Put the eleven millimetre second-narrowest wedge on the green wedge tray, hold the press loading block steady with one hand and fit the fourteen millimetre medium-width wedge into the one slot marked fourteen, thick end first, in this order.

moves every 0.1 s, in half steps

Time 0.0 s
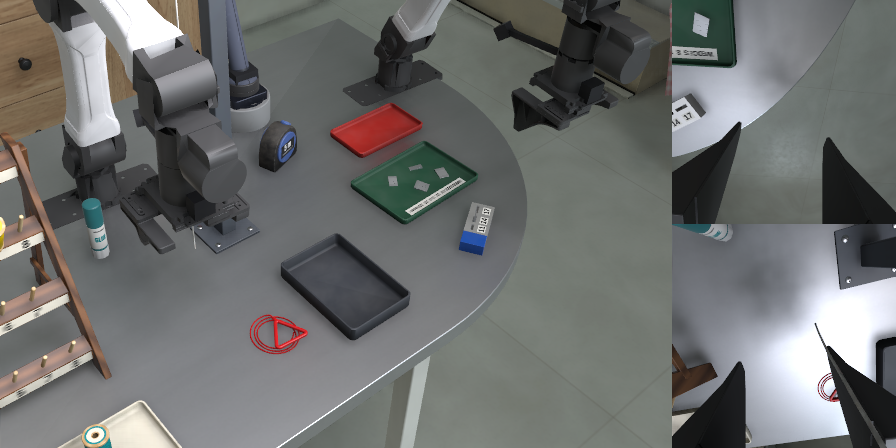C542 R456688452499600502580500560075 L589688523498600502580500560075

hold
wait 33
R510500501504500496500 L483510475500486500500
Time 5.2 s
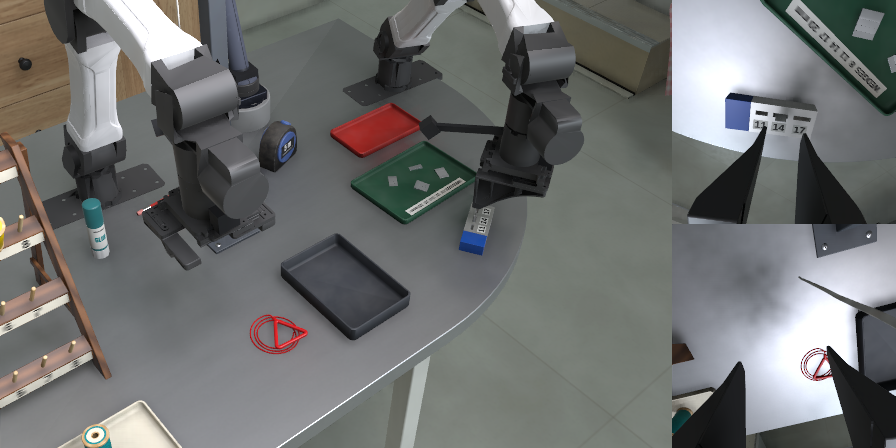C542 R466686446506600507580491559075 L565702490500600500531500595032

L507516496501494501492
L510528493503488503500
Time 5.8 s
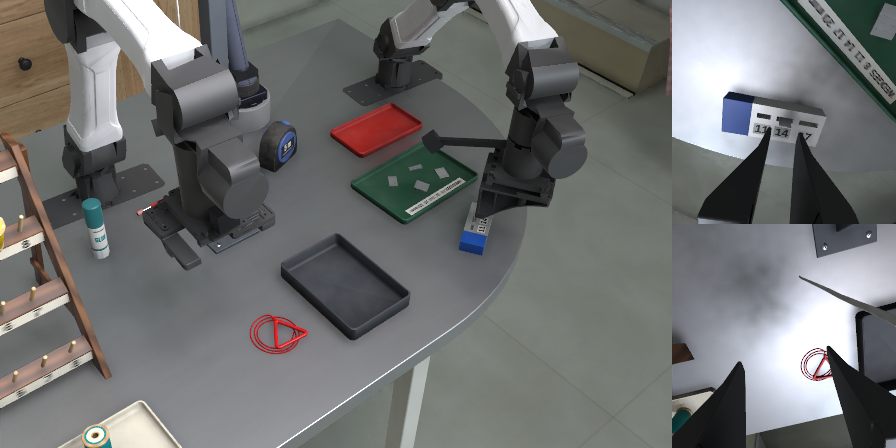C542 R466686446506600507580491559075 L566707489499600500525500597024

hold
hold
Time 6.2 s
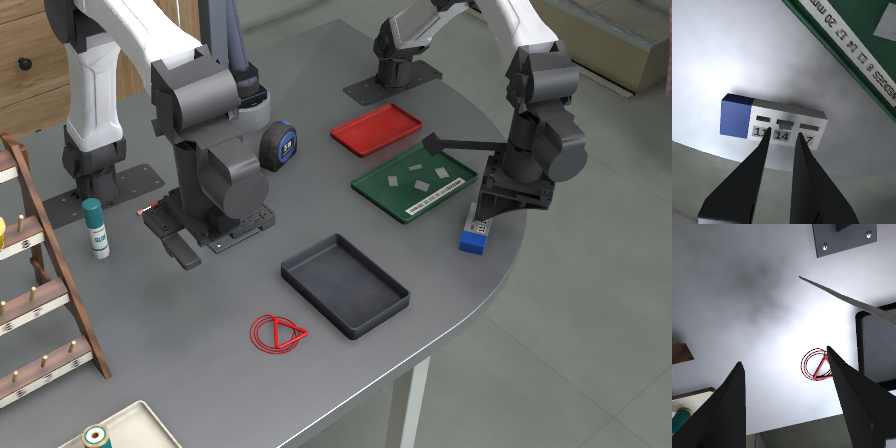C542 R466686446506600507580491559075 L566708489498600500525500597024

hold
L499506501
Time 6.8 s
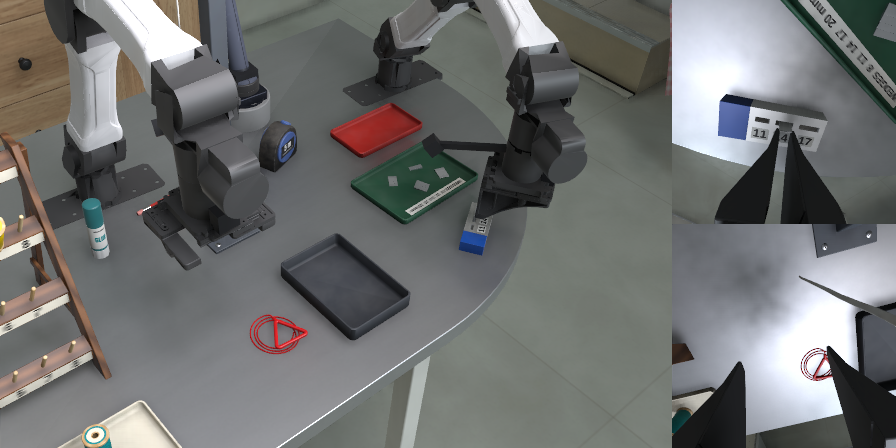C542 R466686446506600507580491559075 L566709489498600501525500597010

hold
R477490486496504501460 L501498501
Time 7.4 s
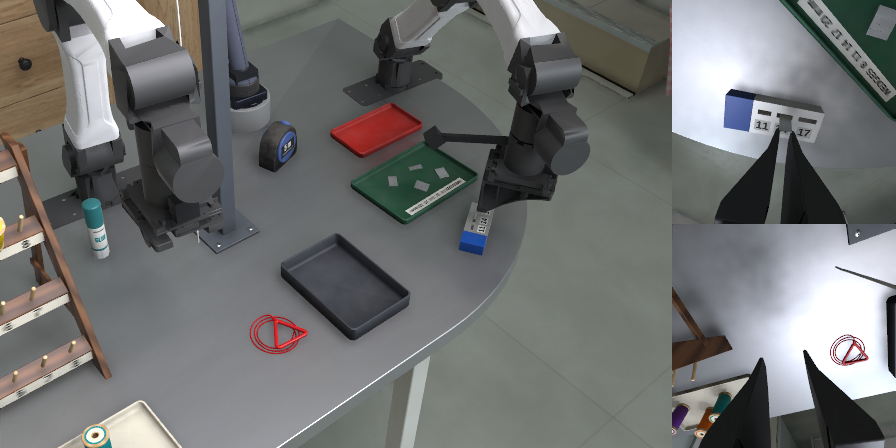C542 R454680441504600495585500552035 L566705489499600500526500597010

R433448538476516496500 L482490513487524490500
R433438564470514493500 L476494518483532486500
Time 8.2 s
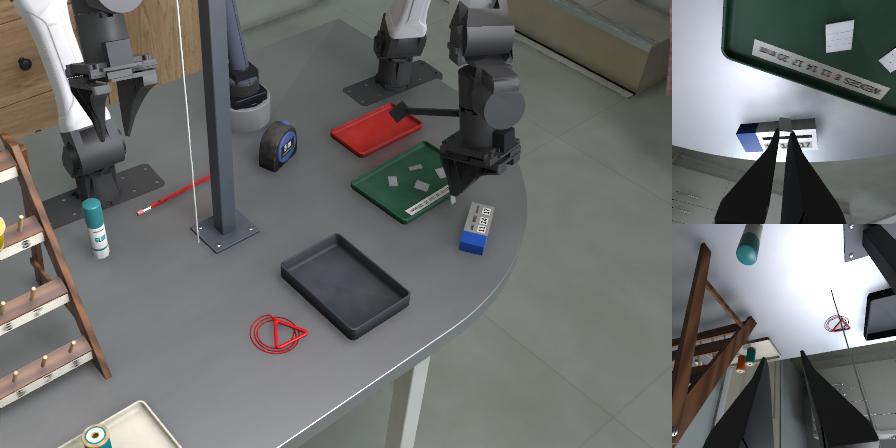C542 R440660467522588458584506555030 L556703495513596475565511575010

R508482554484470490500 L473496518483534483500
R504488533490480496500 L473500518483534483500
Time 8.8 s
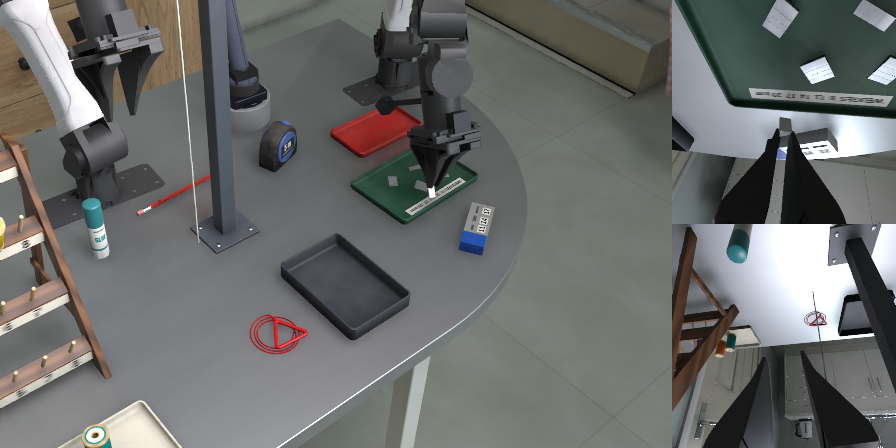C542 R441658473530585456577506564030 L547704500515587454588509546010

R499502501 L473510516483534483500
L470510516482532484500
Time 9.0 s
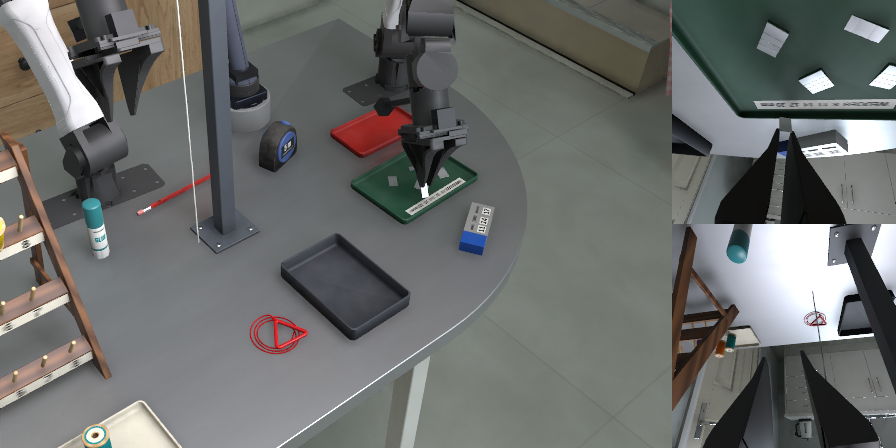C542 R441658473530585456577506564030 L545706502514584447593507536010

L472510517483530486500
L480506511490520490500
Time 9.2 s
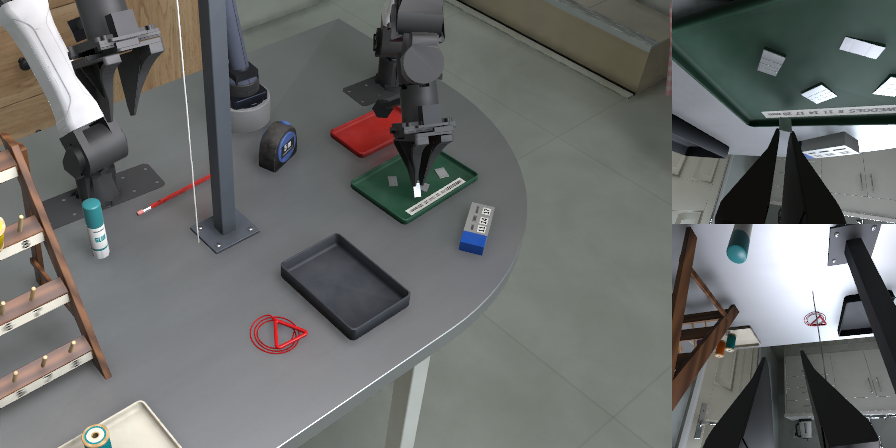C542 R441658473530585456577507564030 L542707503512580442596504526010

L492502506494510494500
hold
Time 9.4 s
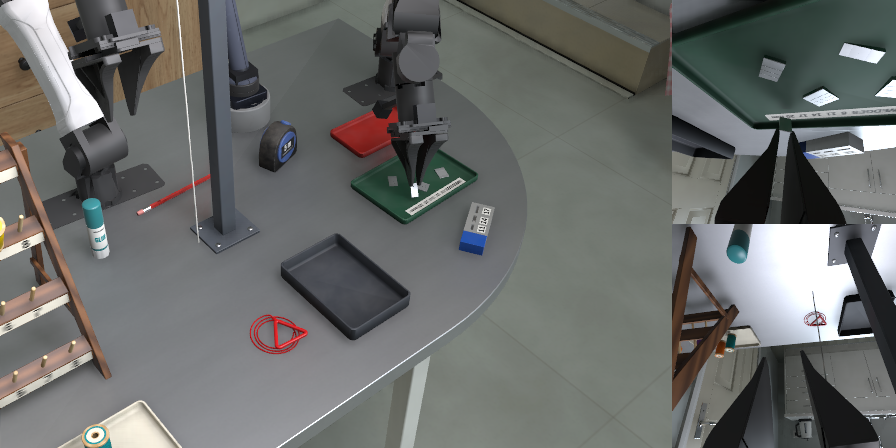C542 R441658473530585456577507564030 L541707504512580441597504524010

hold
hold
L499506499
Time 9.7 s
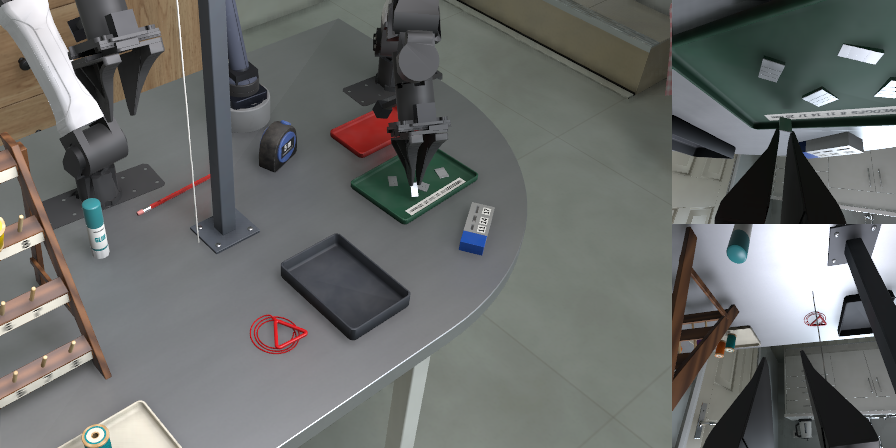C542 R441658473530585456577507564030 L541707504512580441597504524010

L496512499
L497516500
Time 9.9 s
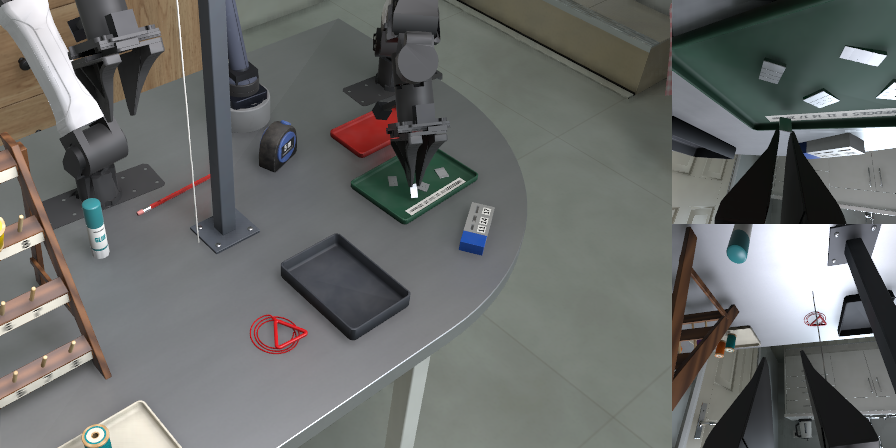C542 R441658473530585456577507564030 L541708504512579440597504524010

L497514503
L500510503
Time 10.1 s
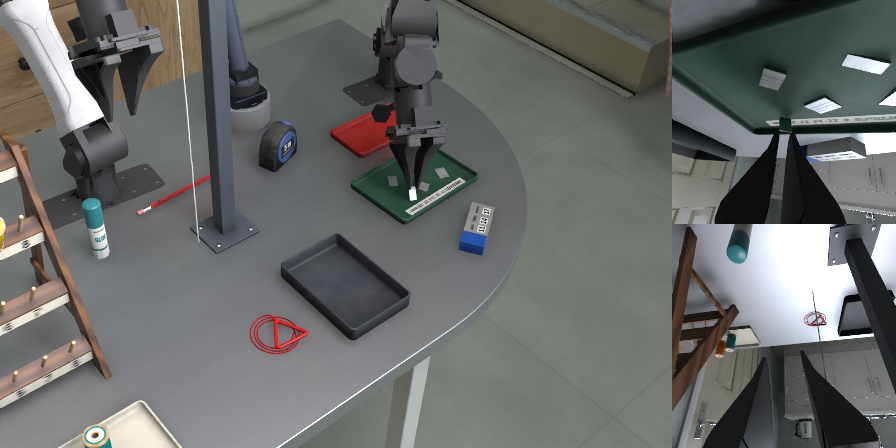C542 R441658473530585456577507564030 L541709504512579440597503524010

hold
hold
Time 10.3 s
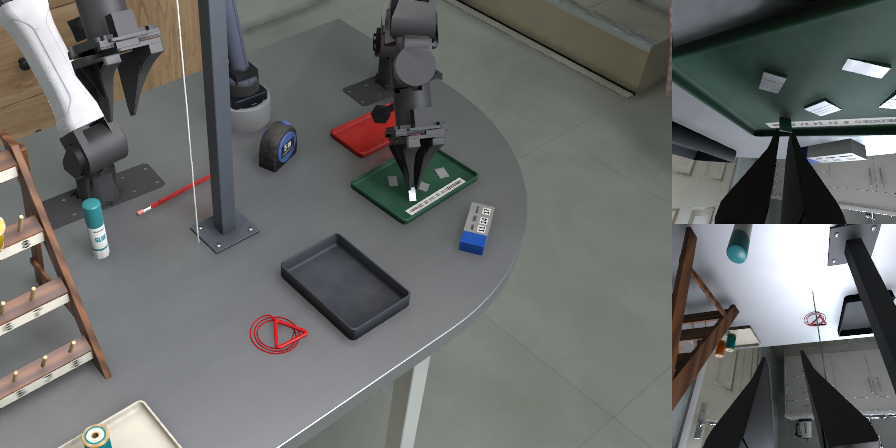C542 R441658473530585456577507564030 L541709504512579440597503524010

R506498517497486497500 L499502501500500500511
R513494535493472493500 L500498500501500499516
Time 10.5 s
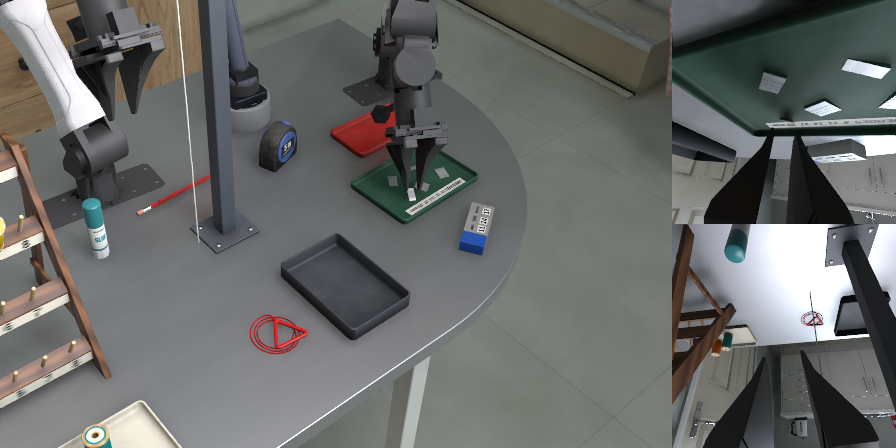C542 R442658475534583456573506568030 L541709504512579440597503524026

R517494542493462493500 L499486501506500500500
R517494542494460494500 L499476504510502501500
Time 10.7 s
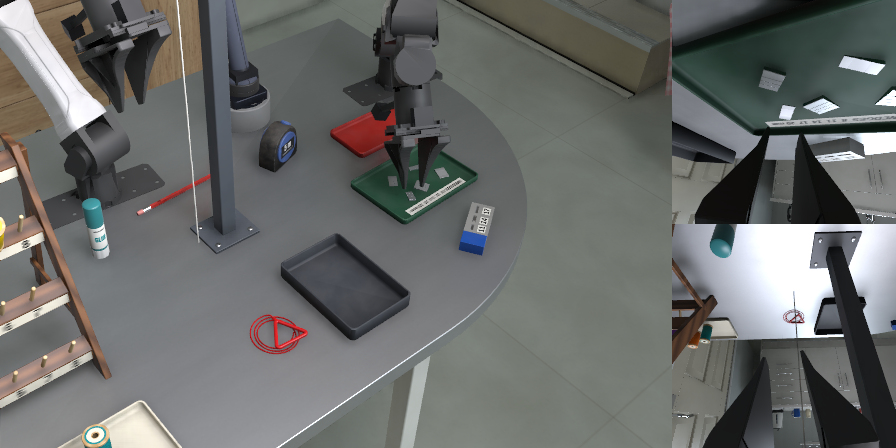C542 R444657479542581460563506577030 L541708504512581442597503524026

R516494541496462493500 L492480508517504503500
R516498538499462496500 L486492514527506504500
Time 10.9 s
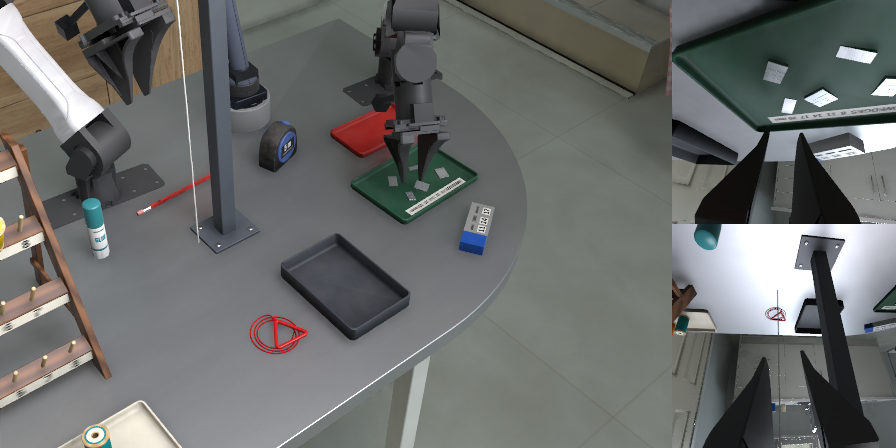C542 R446656483549580465552505585030 L540706505510584447597502522026

R514500537499462499500 L486502520534506506500
R516498538499460499500 L484506521537506506500
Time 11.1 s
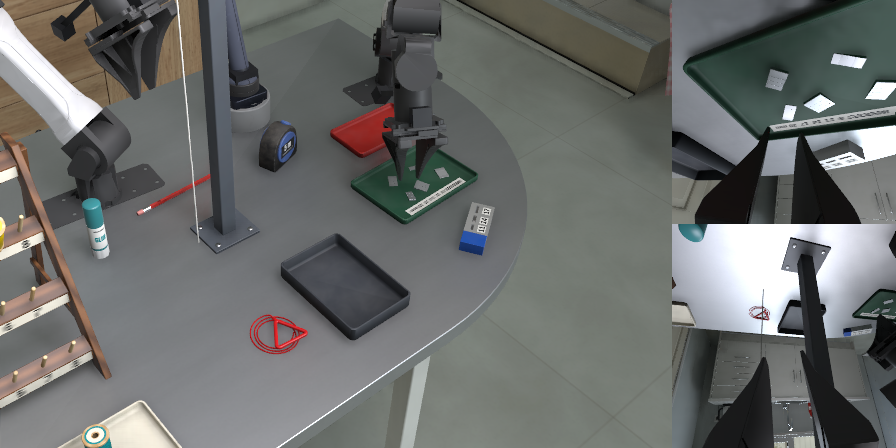C542 R447656487554579471540506591030 L538706507507590457598502521026

R516498541499460499500 L483508523537508506500
R517498540499460499500 L484510521535508507500
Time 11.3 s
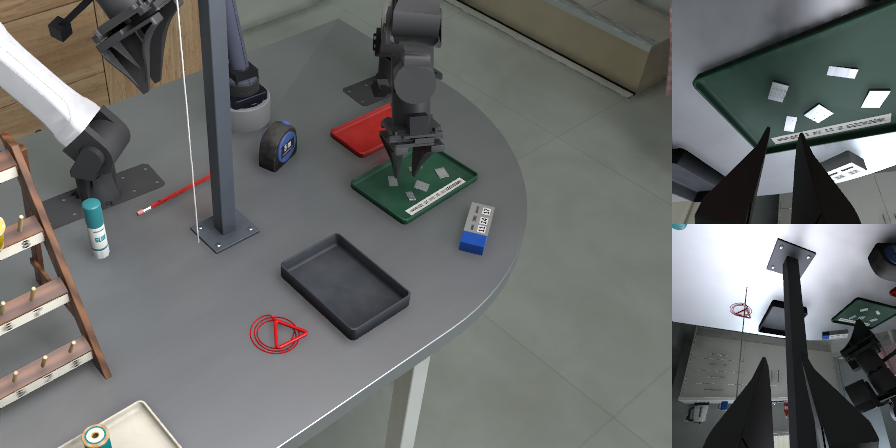C542 R449656491558579479527506596030 L537707509505595469598501519026

R518500541500460500500 L484510521535508507500
R520500540499460501500 L484510521537508506500
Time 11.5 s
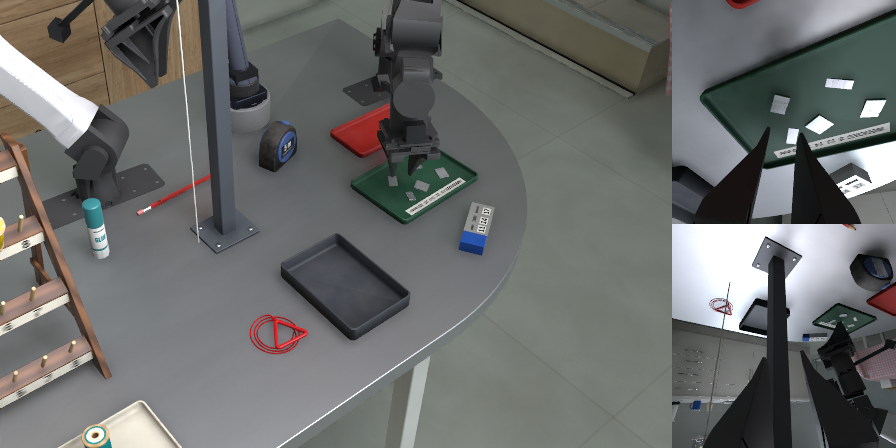C542 R451656494560579487514506599030 L535708512502598480599501516026

R523502540499458504500 L486512520537508506500
R527504541499458504500 L489512520535506507500
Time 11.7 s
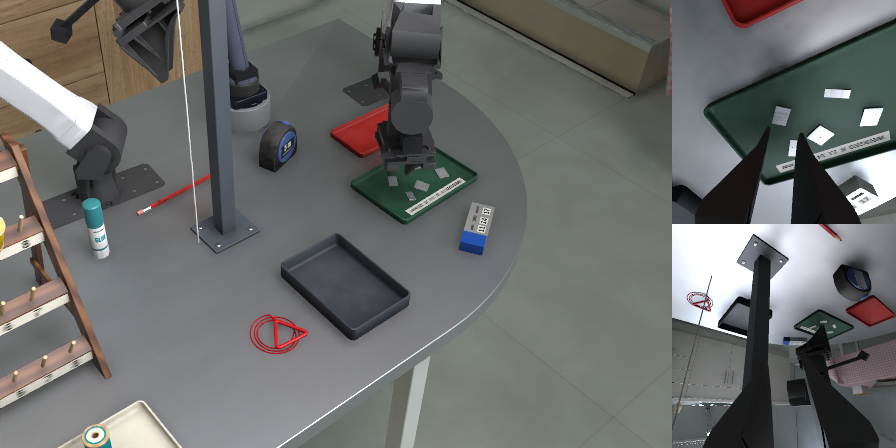C542 R453656498560580495500506600030 L534709514500600493599501514026

R532506541497460506500 L493508513523504506500
R542508542494460506500
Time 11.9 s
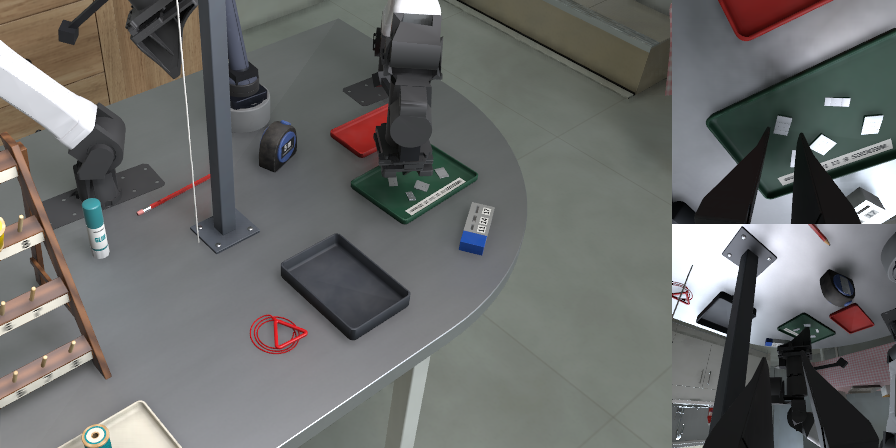C542 R456657502559581502487508599030 L534710515498600499599502514026

R557514542490462510500 L496500501503502500500
R571520540487464513500
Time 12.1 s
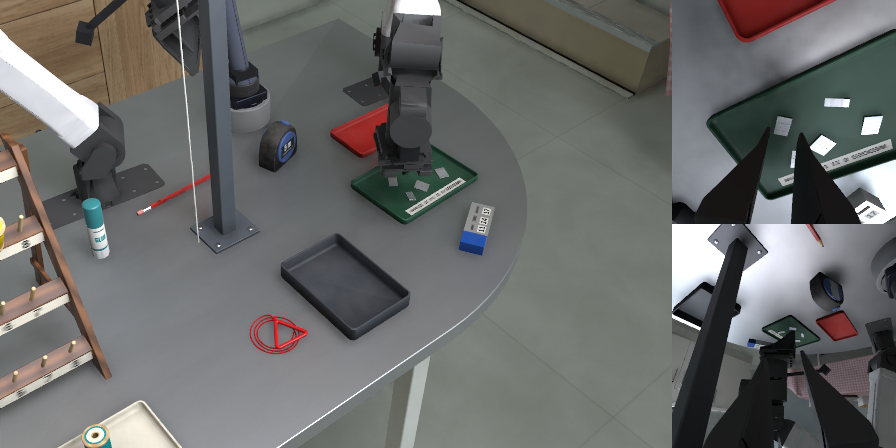C542 R462658506555583505475510596030 L534710515498600500599502513026

R588528531480470514500
R595532521477476511500
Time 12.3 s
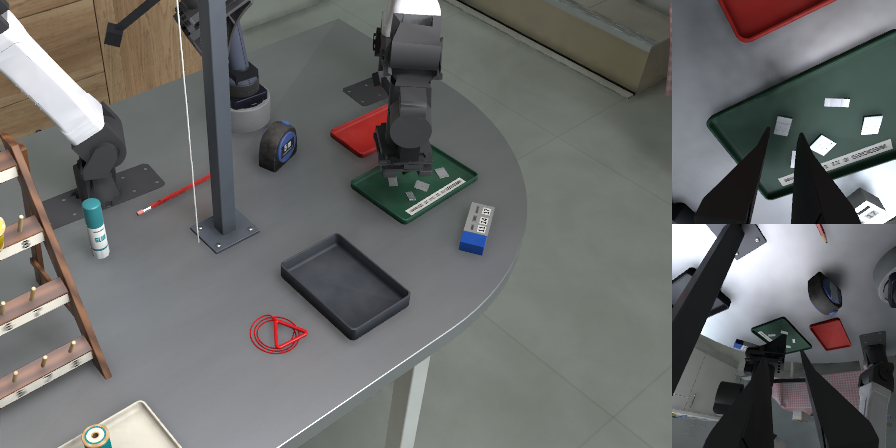C542 R470661509551586504465516592030 L534710515498600500599502513026

R566524513484486507500
hold
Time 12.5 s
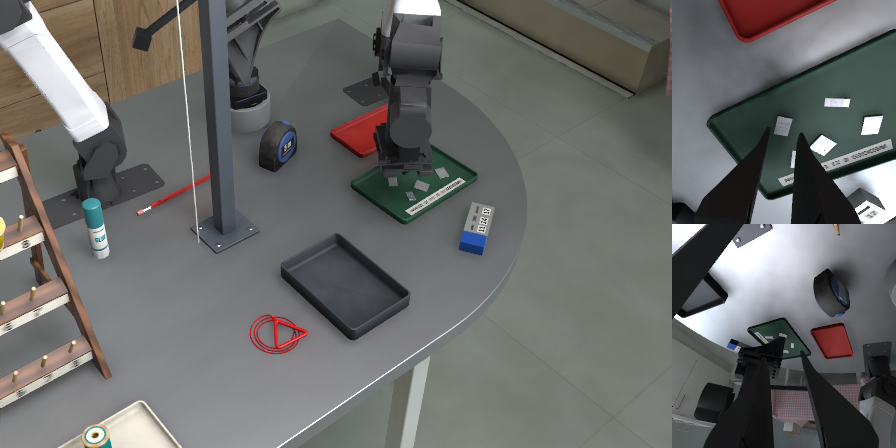C542 R476664510549587502462519591030 L534710515498600500599502513026

L499502499
hold
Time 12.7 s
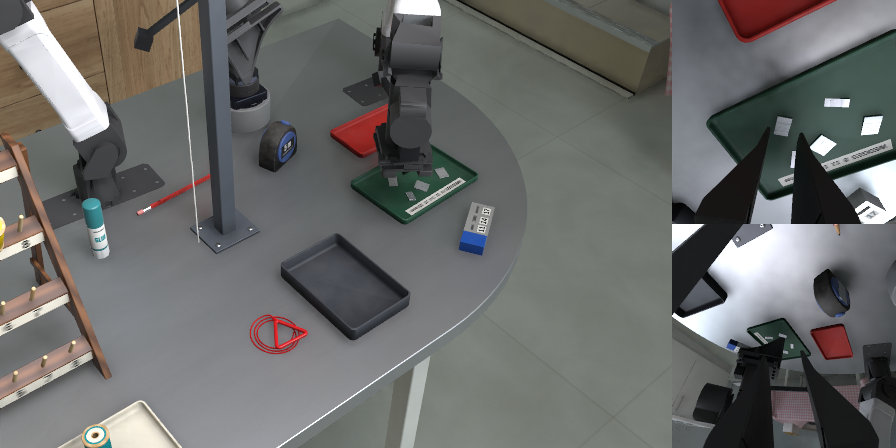C542 R476664510548588502461519590030 L534710515498600500599502513026

L499502499500500500497
L499512499500502500496
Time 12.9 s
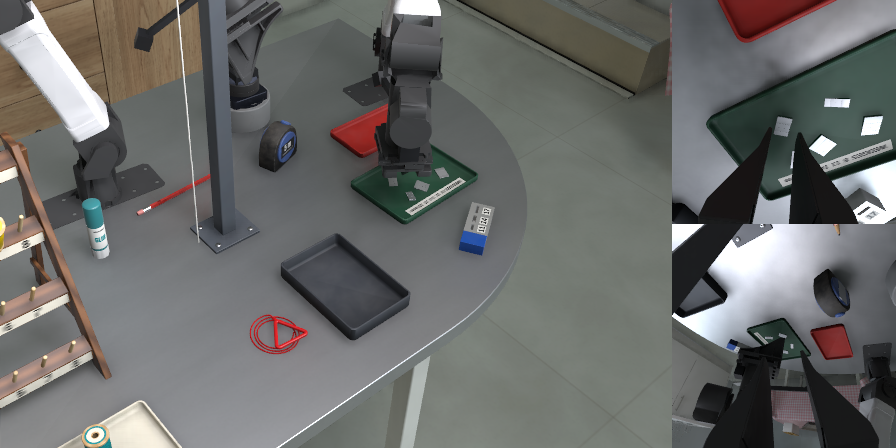C542 R476664510548588502461519590030 L534710515498600500599502513023

L499524499
L499528499
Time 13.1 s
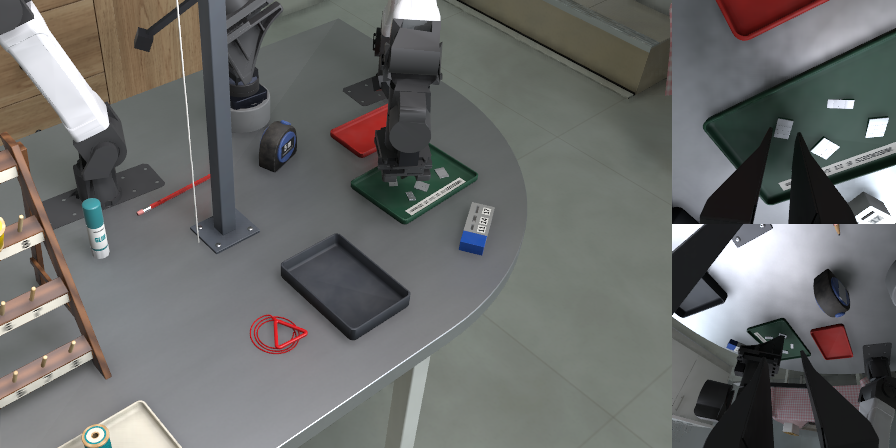C542 R476664510548588502461519590030 L534713515498600500599502513022

L499522501
L499516501
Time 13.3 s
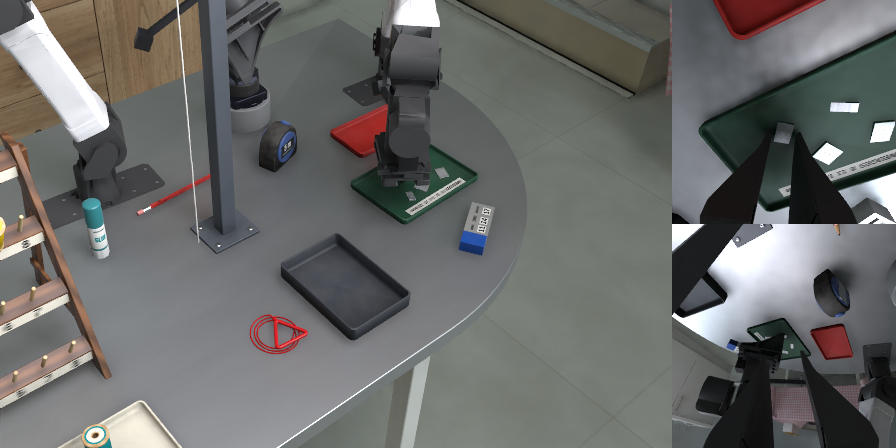C542 R476664510548588502461519590030 L534714514498600499599502513022

hold
L499510501501502499497
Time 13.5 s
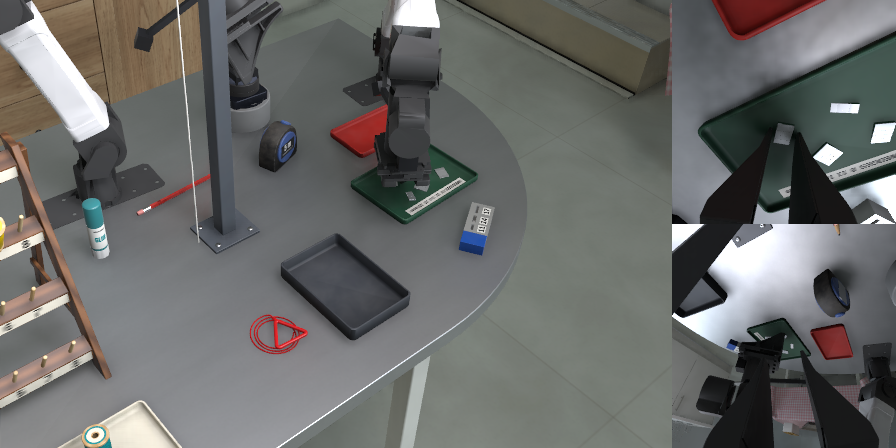C542 R476664510548588502461519590030 L534714514498600499599502513022

hold
L500510503501500499497
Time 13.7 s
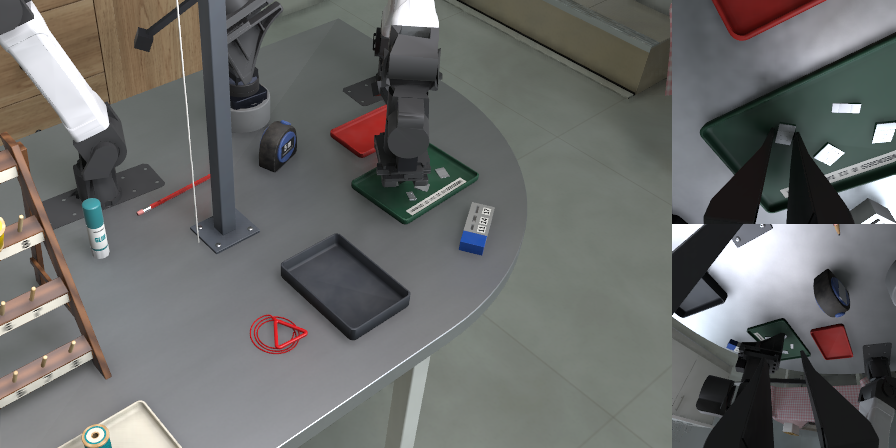C542 R476664510548588502461519590030 L534714514499600499599501512019

hold
L499510501503502500497
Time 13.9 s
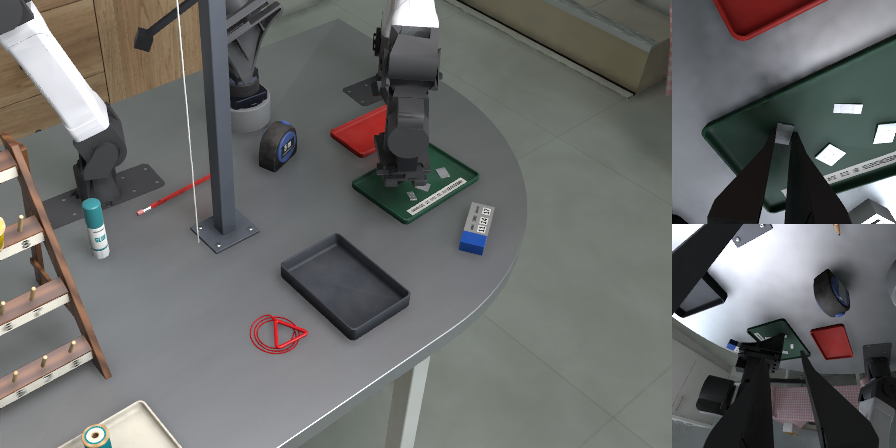C542 R476664510548588502461519590030 L534714514499600499599501513016

hold
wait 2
L500500503
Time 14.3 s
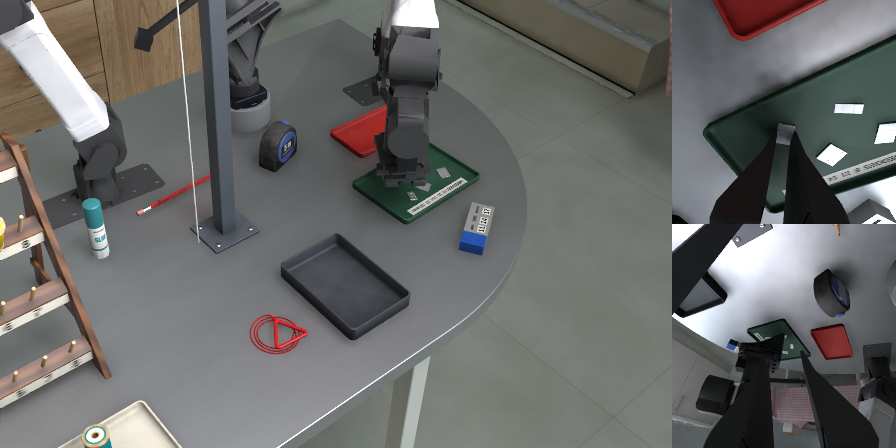C542 R476664510548588502461519590030 L533714514498600500599502512014

L500492500500506500500
L500490500500540500500
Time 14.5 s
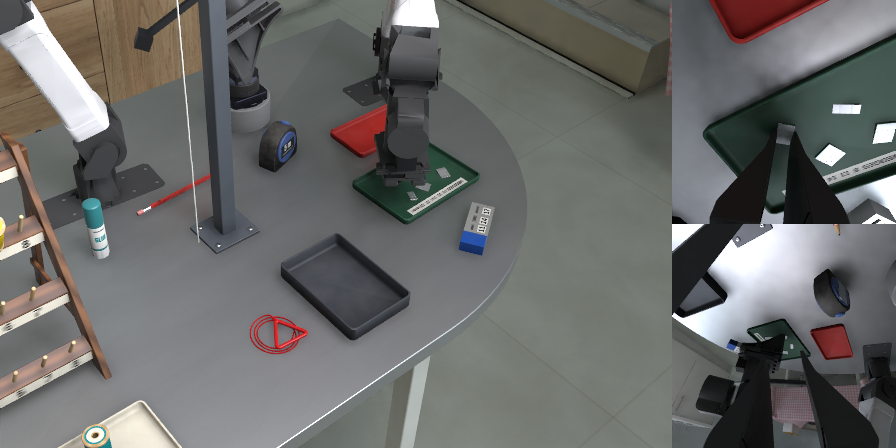C542 R476664510548588502461519590030 L534714515498600501600502509014

L499492496497576500500
L497494497497598500500
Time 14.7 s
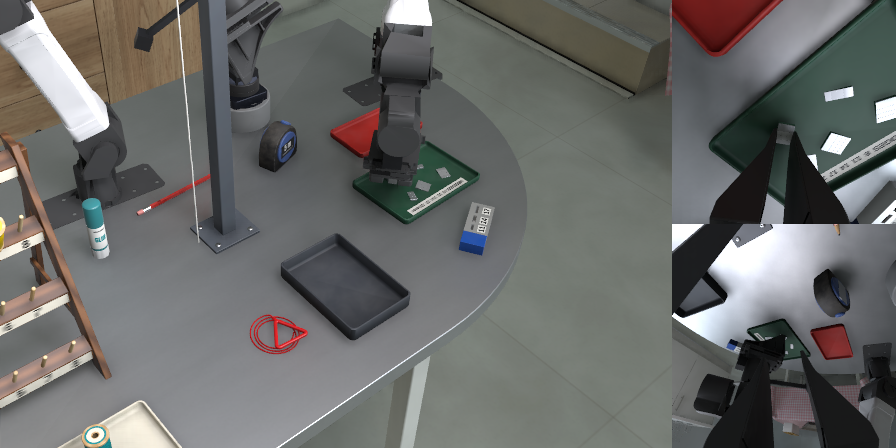C542 R476664510548588502461519590030 L533713515498600501598502479014

L499496496497600500500
L500496497497602500500
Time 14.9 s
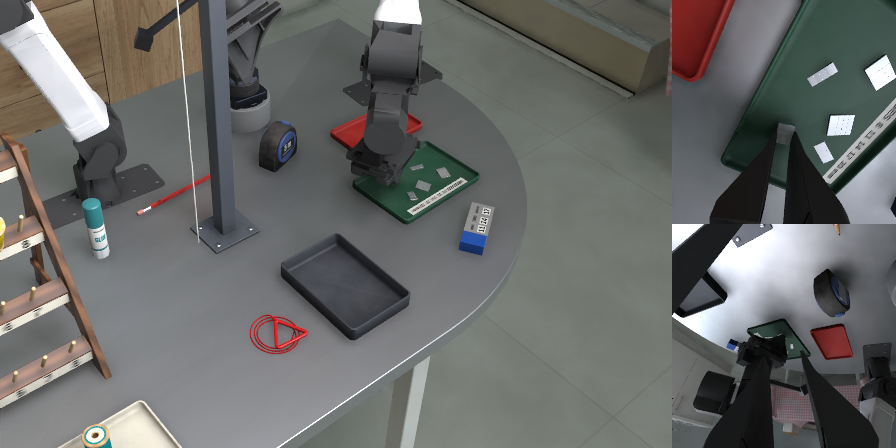C542 R476664510548588502461519590030 L533713514498600501589502455014

L500498500497602500500
L501498501497602500500
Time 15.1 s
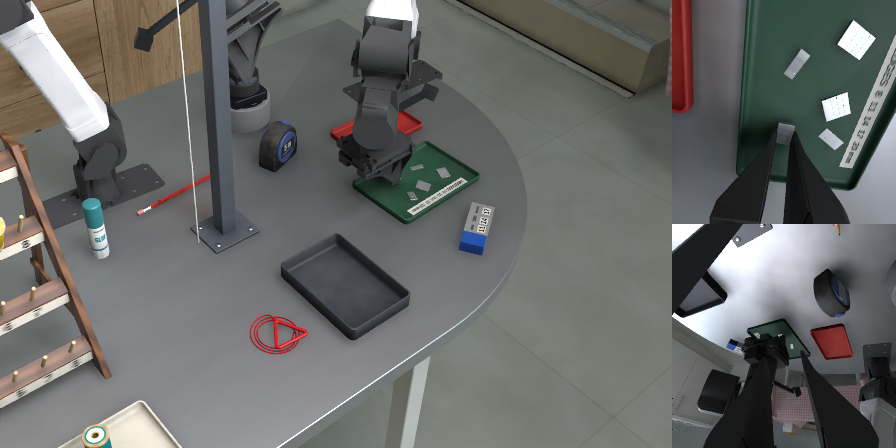C542 R476664510548588502461519590030 L533713514498600500562501421014

L500498500497602500500
L499498499497602500500
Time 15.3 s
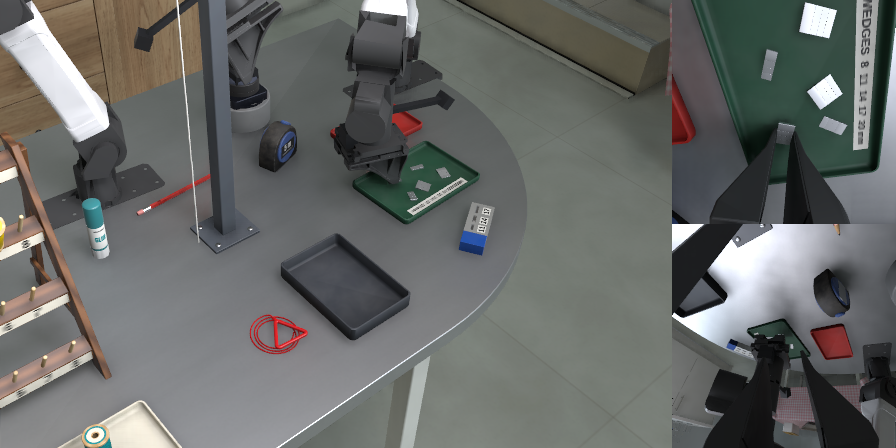C542 R476664510548588502461519590030 L533713514498600500532501405014

L497500500497598500500
L503502503499564499500
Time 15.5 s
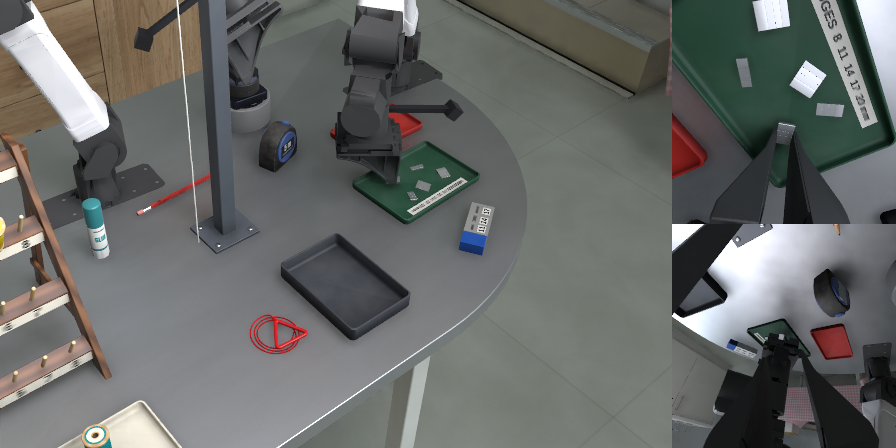C542 R476664510548588502461519590030 L533713514498600500501500400014

L506506506500528500500
L503508503
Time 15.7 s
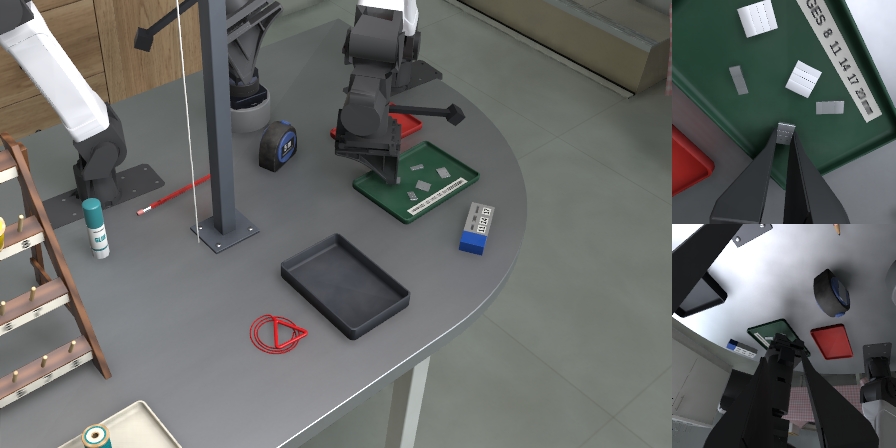C542 R476664510548588502461519590030 L534714515498600501495501400014

L500508503
hold
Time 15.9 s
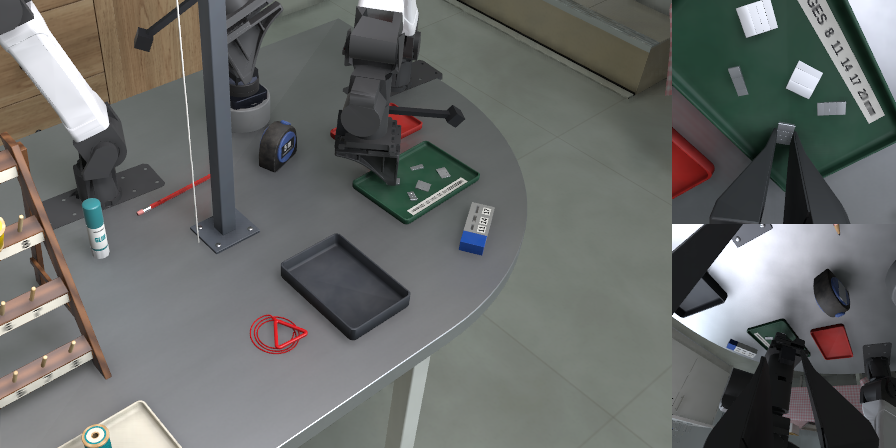C542 R476664510548588502461519590030 L534714515498600501495500400014

hold
L500502500500500500512
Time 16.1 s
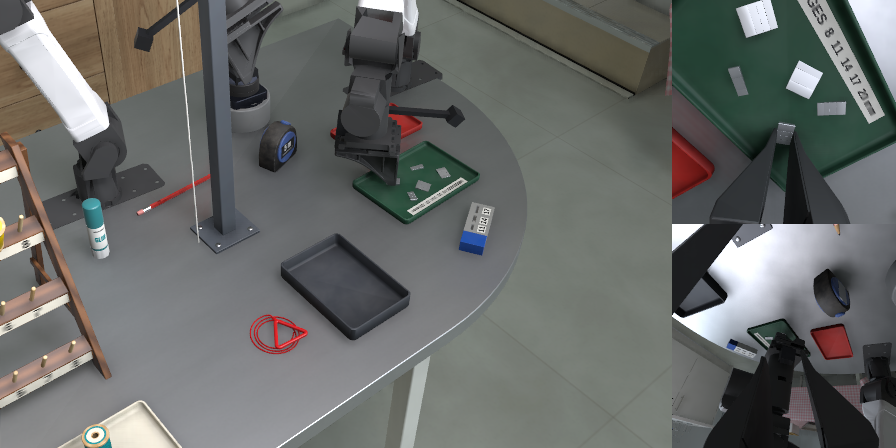C542 R476664510548588502461519590030 L534714515498600501495500400015

L500496500
L501476499
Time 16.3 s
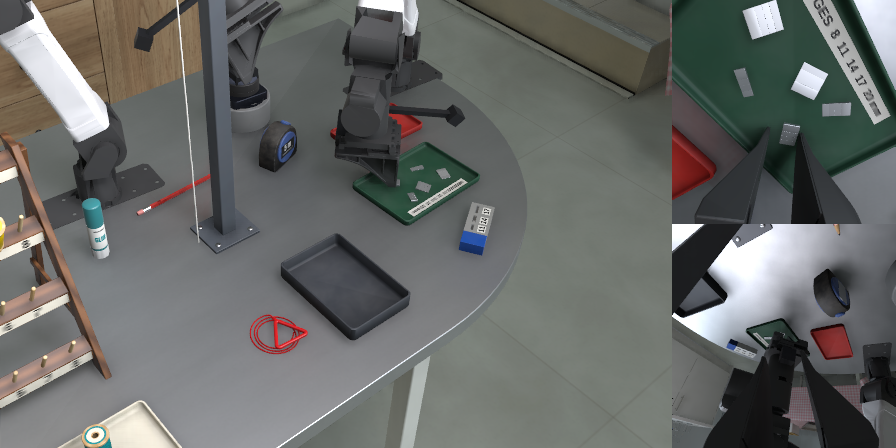C542 R476664510548588502461519590030 L534714516499600501495501400026

L503456497499492501500
L500460494497458500500
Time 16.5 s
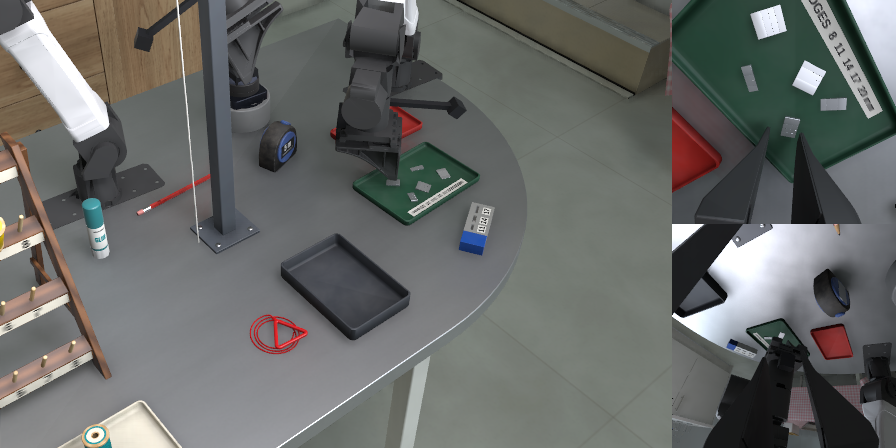C542 R476664510548588502461519590030 L534710516499600501500501400026

L500478494499418499500
L499494499500394500500
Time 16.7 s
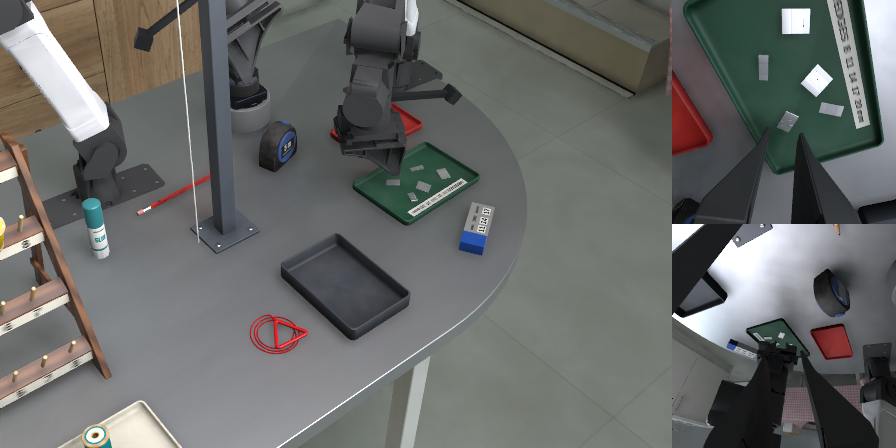C542 R476664510548588502461519590030 L534708515499600500531501405026

L500498500501388501500
L500500500503388500500
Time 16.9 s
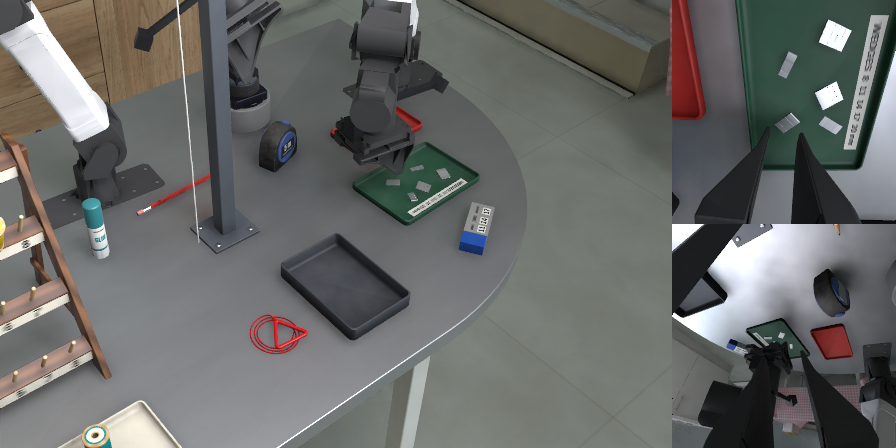C542 R476664510548588502461519590030 L534708515498600500564501423026

L501500499503386500500
L499502499503386500500
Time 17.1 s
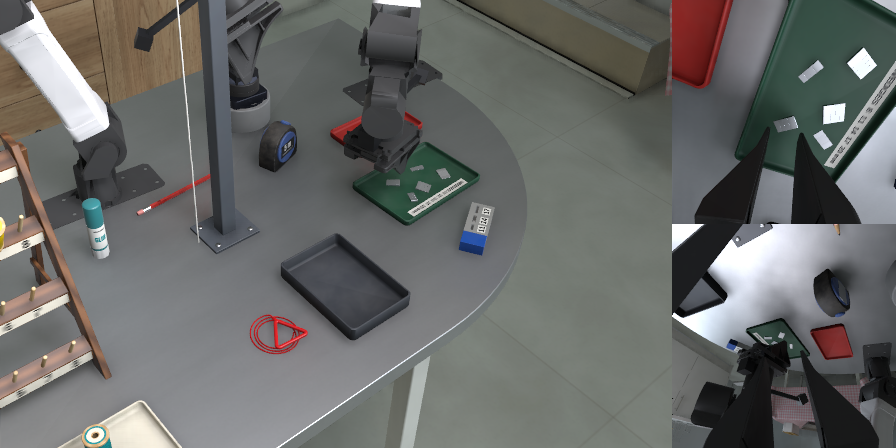C542 R476664510548588502461519590030 L534708515498600500588502453026

L499502499503388500500
L499502499503388500500
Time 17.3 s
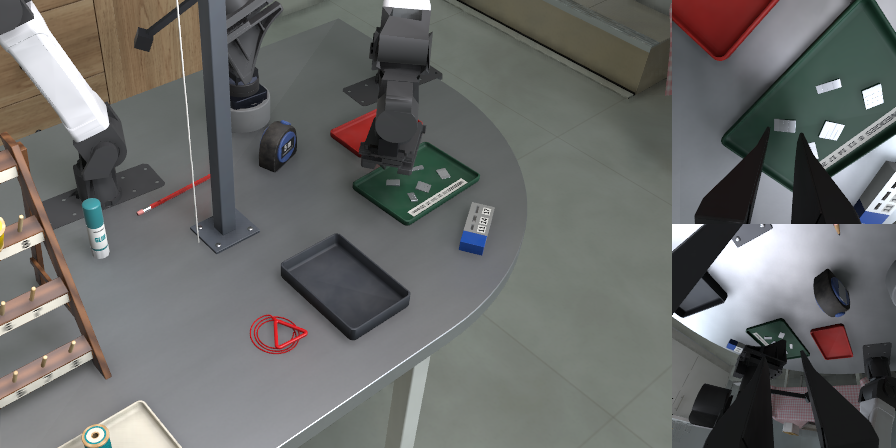C542 R476664510548588502461519590030 L534708515498600500599502489026

L500502500501388499500
L500502500503388500500
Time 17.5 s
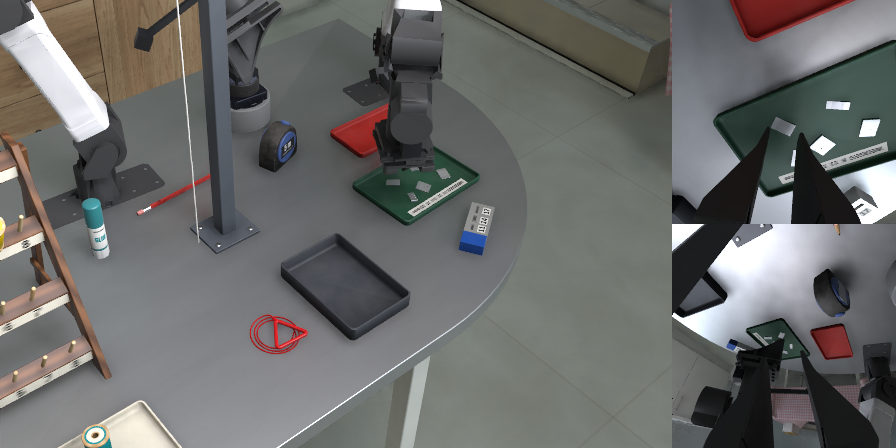C542 R476664510548588502461519590030 L534708515498600500596501527026

L501500501503388500500
L503498500501386499500
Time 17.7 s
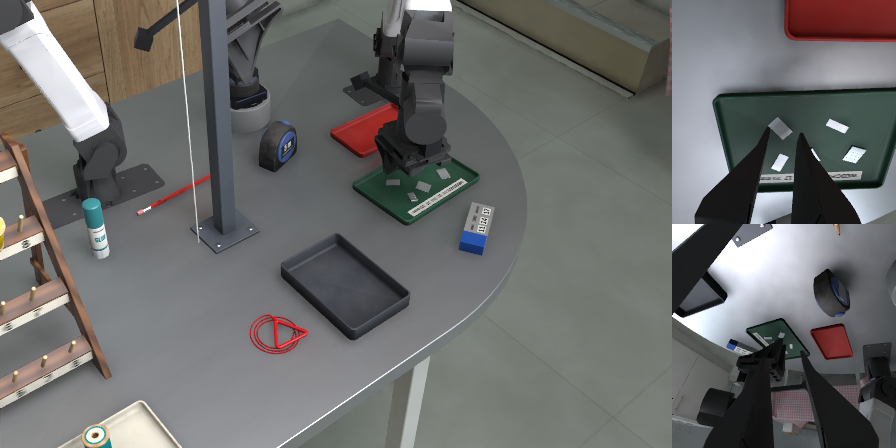C542 R476664510548588502461519590030 L534709515498600501579501561026

L503498500500392497500
L501500499496422490500
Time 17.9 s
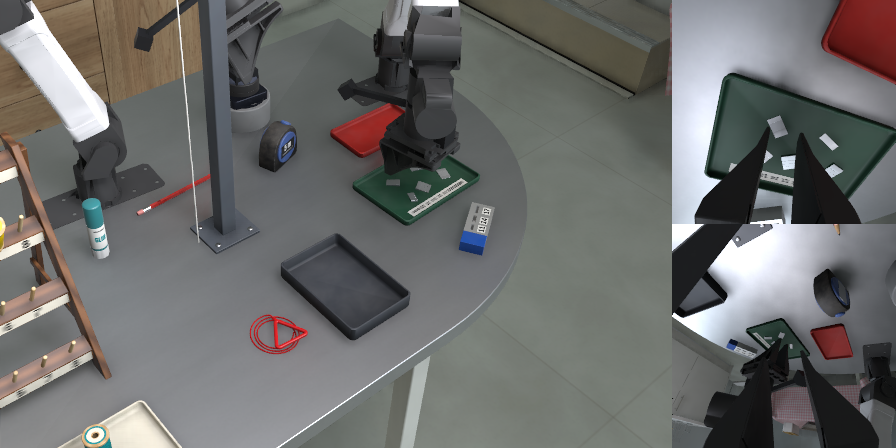C542 R476664510548588502461519590030 L534708515499600501553500585026

L501500499492454480500
L506502497490472473500
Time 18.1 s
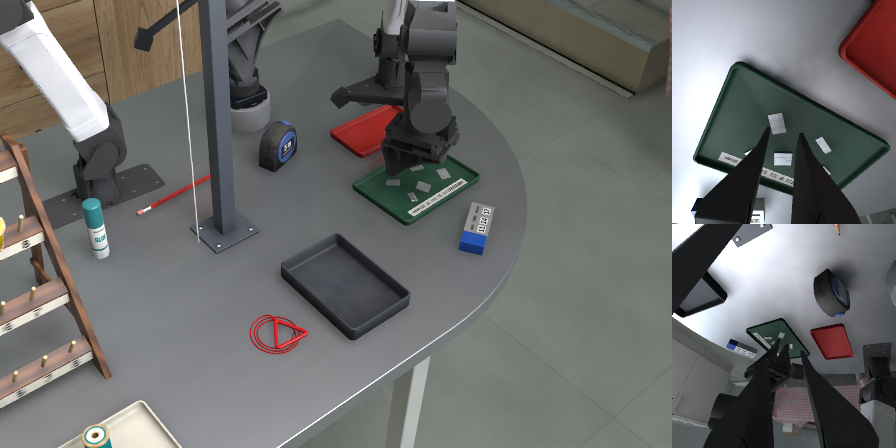C542 R476664510548588502461519590030 L534709515507600498542499591026

L504502499492478472500
L501504499492478472500
